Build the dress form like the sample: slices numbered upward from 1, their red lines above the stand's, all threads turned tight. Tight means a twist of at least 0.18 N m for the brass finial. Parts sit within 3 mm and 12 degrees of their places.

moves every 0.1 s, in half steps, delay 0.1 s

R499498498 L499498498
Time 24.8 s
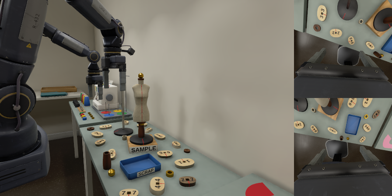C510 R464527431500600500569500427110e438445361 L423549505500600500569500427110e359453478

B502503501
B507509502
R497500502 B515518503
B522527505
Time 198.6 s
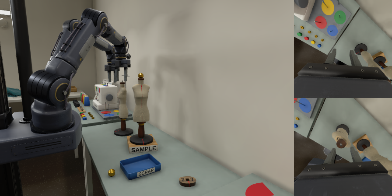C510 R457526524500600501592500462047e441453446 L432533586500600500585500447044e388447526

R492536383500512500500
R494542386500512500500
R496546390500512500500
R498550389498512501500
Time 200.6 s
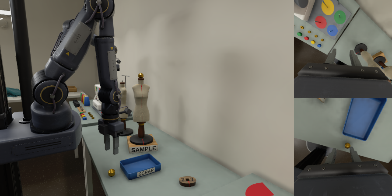C510 R462595417499600501576501434043e465459418 L432533585500600500585500447044e388447526

R501538486
R501526495
R502514499
hold
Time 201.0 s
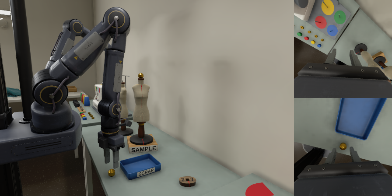C510 R462602415500600501575501434043e471467425 L432533585500600500585500447044e388447526

hold
hold
hold
R498498501
R496498505
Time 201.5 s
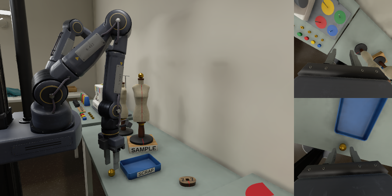C510 R463603415500600501575501434043e471467425 L432533585500600500585500447044e388447526

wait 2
R499500498
hold
R499502498
R498512497
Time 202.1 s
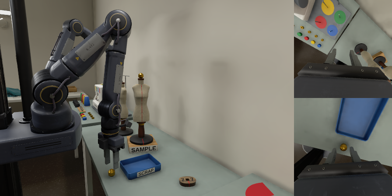C510 R462603415500600501575501434043e471467426 L432533585500600500585500447044e388447526

R497524495
R498532497
R499530498499500498477
R499522498
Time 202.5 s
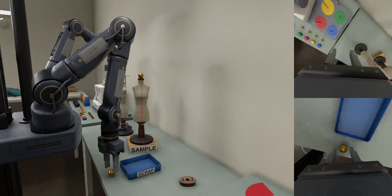C510 R462608415500600500575501434043e476476433 L432533585500600500585500447044e388447526

R497512499
R499504498
hold
hold
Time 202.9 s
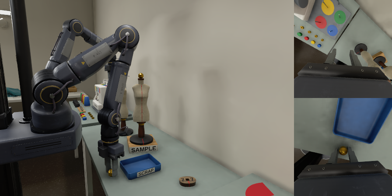C510 R462611415500600500575500434027e477478434 L432533585500600500585500447044e388447526

R497500499
hold
R497498499
R497482499
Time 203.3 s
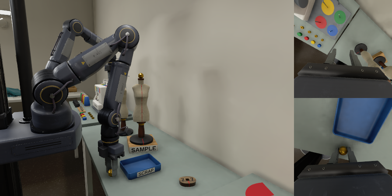C510 R462611415500600500575500434027e477478435 L432533585500600500585500447044e388447526

R498462501
R496448509500498500500
R492442521500492500500
R485428544498484501500
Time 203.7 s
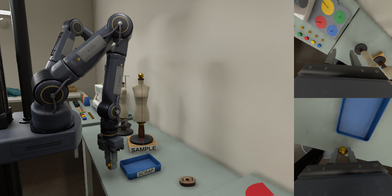C510 R461601417500600500577500436027e469465428 L432533585500600500585500447044e388447526

R479414566498476501500
R478410579498470501500
R478412583499466503500
R482414586499464503500
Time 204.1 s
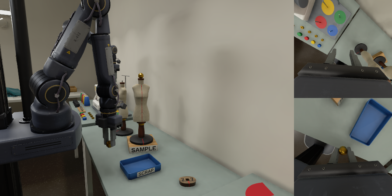C510 R457582433500600498589500454027e448448414 L432533585500600500585500447044e388447526

R484416589498462501500
R485420591497462502500
R486420593497460502500
R489422593499460503500
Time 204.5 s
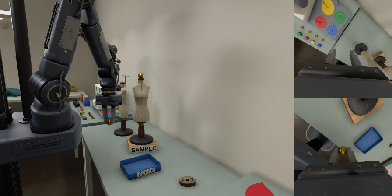C510 R454564453500600496598499481027e440444409 L432533585500600500585500447044e388447526

R491424597501460502500
R492426598500460500500
R494428597500462500500
R497428600503462501500
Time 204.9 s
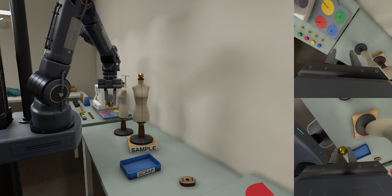C510 R452548474500600495599500511027e439444414 L432533585500600500585500447044e388447526

R499430603503464501500
R502434604503466501500
R505436605503468501500
R508436605504470500500
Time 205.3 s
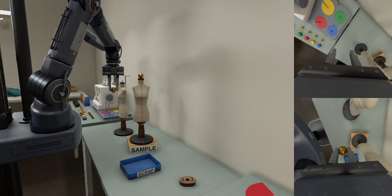C510 R452533497500600497593501536027e442447426 L432533586500600500585500447044e388447526

R510438609504472500500
R512442609503474501500
R516446607503476501500
R517454597504480500500
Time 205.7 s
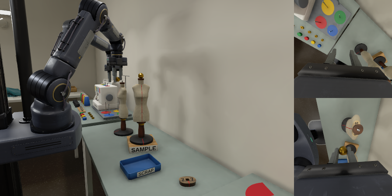C510 R455521521500600498584501554027e445454444 L432533586500600500585500447044e388447526

R518464580504484500500
R513474553503488501500
R508486528
R503494510502498499500
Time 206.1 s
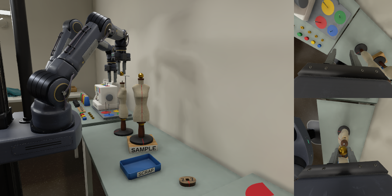C510 R458515533499600500579501562027e445461456 L432533586500600500585500447044e388447526

hold
hold
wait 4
R500496496
R500496493
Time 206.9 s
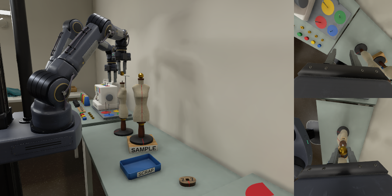C510 R458515534500600500579500562027e445461456 L432533586500600500585500447044e388447526

hold
hold
hold
R499508498
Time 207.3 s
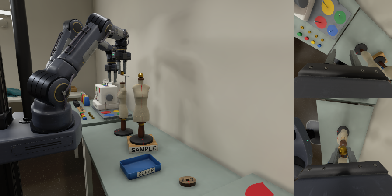C510 R458515533500600500579500562027e445461456 L432533586500600500585500447044e388447526

R499518498
R499526498
R499528498
R500522496
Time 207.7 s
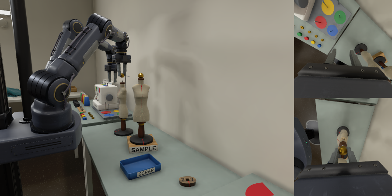C510 R458520534500600500579500562027e446461456 L432533586500600500585500447044e388447526

R500516496
R498512497
R499512498
hold
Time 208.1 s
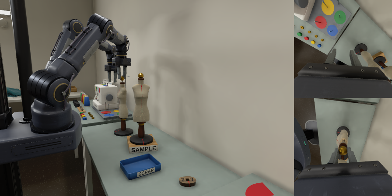C510 R458524534500600500579500562027e446462456 L432533586500600500585500447044e388447526

hold
hold
R498504497
R498508497500506500490
R501506497500544500500
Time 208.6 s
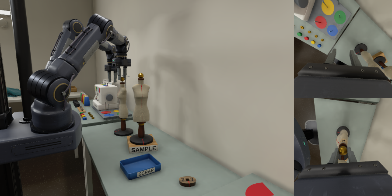C510 R458525533500600500579500562027e446462456 L432533586500600500585500447044e388447526

R499500498500586500500
R499500498500606500500
R499500498500610500500
R501500497500606500500
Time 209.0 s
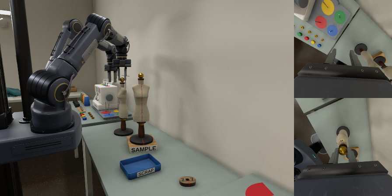C510 R458525534500600500600500504027e442460457 L432533586500600500585500447044e388447526

R501502497500608500500
R501502497500608500500
R499502498499608498500
R498502497499610498500
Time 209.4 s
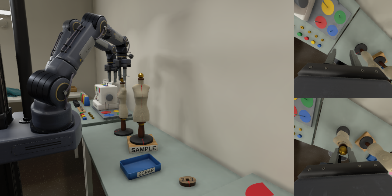C510 R458525533500600500572500430027e438459458 L432533586500600500585500447044e388447526

R498502497500608500500
R498502497500608500500
R498502497500610500500
R498502497500608500500
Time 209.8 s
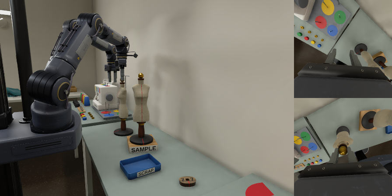C510 R458525533500600500500500400027e433458459 L432533586500600500585500447044e388447526

R498502497500608500500
R498502497500608500500
R498502497500610500500
R496502498500610500500
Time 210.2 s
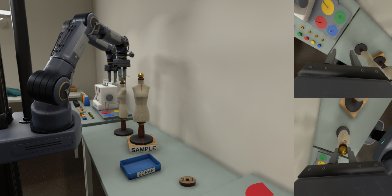C510 R458525533500600500428500431027e428457461 L432533586500600500585500447044e388447526

R496502498500604500510
R496502498500566500500
R499502498500522500500
R499502498500460500500
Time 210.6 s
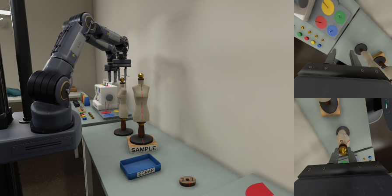C510 R458526533500600500401500484035e424458463 L432533586500600500585500447044e388447526

R499500498500410500500
R501498497500388500500
R500498496500384500500
R500498496500386500500
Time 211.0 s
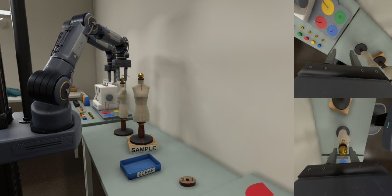C510 R458526533500600500431500428037e429458461 L432533586500600500585500447044e388447526

R499498498500388500500
R499498498500386500500
R498498497500384500500
R498498497500386500500
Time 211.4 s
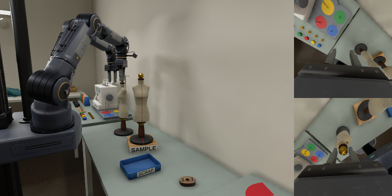C510 R458526534500600500509500400037e434458459 L432533586500600500585500447044e388447526

R501498497500386500500
R501498497500386500500
R498498497500388500500
R498498497500384500500
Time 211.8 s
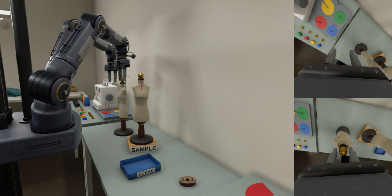C510 R458526534501600500581500441037e440459457 L432533586500600500585500447044e388447526

R498498497500386500500
R500500496498384501500
R501500497498386501500
R499498498501384502500
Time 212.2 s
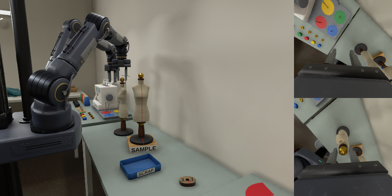C510 R458526533500600499598500522037e445461457 L432533586500600500585500447044e388447526

R498498497501384502500
R500498496502384499500
R499498498502386499495
R499498498500386500500
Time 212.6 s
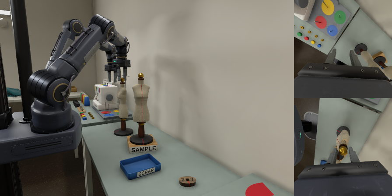C510 R458526533500600500547500588037e449463455 L432533586500600500585500447044e388447526

R499498498500392500500
R500498496500434500500
R498500497500474500500
hold
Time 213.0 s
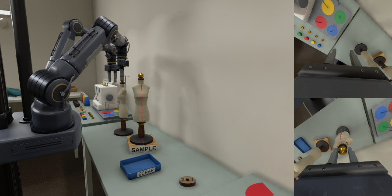C510 R458526533500600500487500599032e452465455 L432533586500600500585500447044e388447526

R499498498
hold
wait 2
R500498496500504500484
R500498496500514500500
